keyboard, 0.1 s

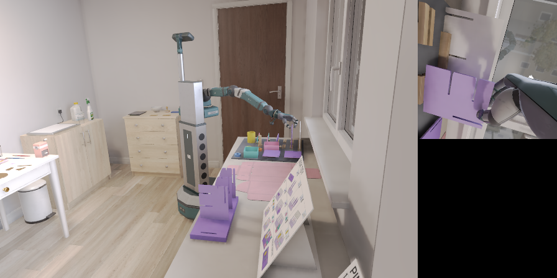R 556 503 1964, 11 47 -88, 99 -17 3, 18, tips 15 30 124, 21 63 125, 4 64 126. Base. Camera 669, -1 28 96, 100 5 0

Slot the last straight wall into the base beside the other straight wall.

> f1
